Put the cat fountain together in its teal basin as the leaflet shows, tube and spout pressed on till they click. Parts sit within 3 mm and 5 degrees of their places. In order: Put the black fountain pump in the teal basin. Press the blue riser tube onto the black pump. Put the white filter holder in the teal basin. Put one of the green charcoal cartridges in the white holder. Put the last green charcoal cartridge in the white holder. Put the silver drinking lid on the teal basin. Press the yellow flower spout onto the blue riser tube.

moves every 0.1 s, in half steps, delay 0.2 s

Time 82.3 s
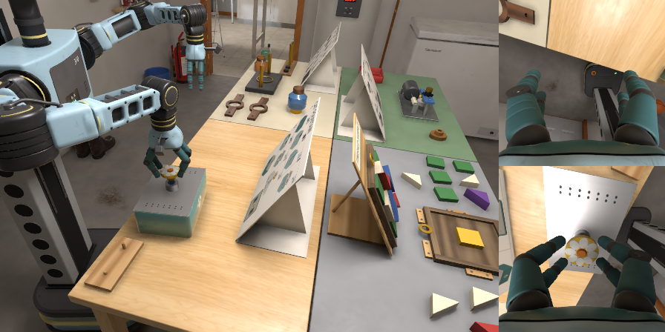C536 R451635429500600501400500496047t519469630i519532631m481532630r481468631e408573365 L457618542500600500502500400112t519566631i519434631m481434631r481566631e401575593

R501416419499500501500i500499500
R501418416
R500426421
R498436435
R497450451
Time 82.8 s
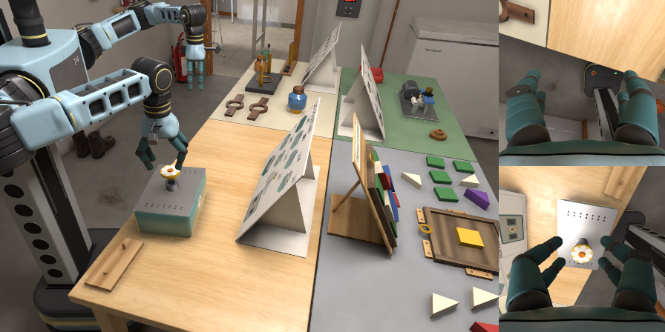C536 R451620416500600501400500496052t518466631i519534631m481534631r481466631e400573360 L457618542500600500502500400112t519566631i519434631m481434631r481566631e401575593

R496468472
hold
hold
hold
hold
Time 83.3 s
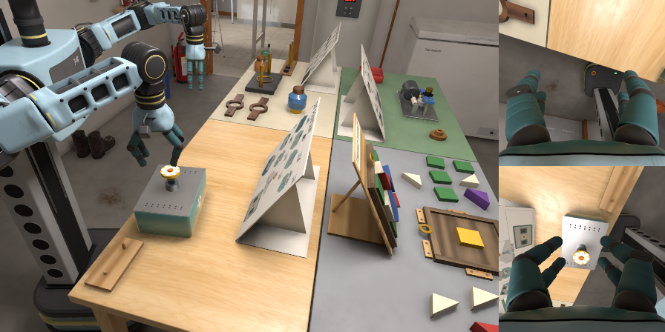C536 R451611407499600501400499496052t518466631i519533631m481534631r481466631e395573357 L457618542500600500502500400112t519566631i519434631m481434631r481566631e401575593

hold
hold
hold
hold
hold
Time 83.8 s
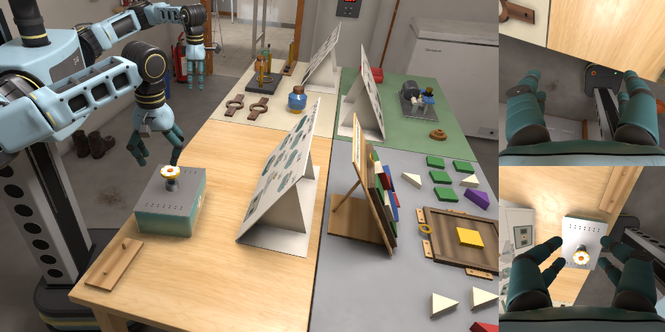C536 R451611407499600500400499496052t518466631i519533631m481534631r481466631e395573357 L457618542500600500502500400112t519566631i519434631m481434631r481566631e401575593

hold
hold
hold
hold
hold
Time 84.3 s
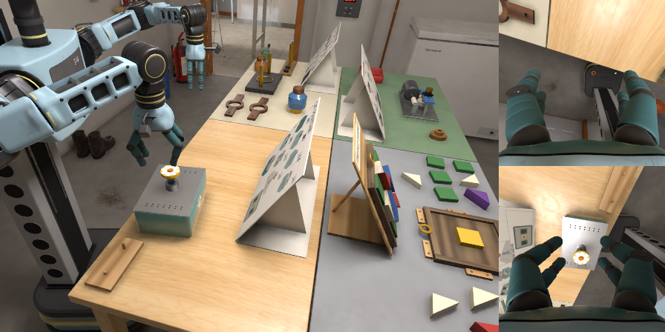C536 R451611407499600500400499496052t518466631i519533631m481534631r481466631e395573357 L457618542500600500502500400112t519566631i519434631m481434631r481566631e401575593

done
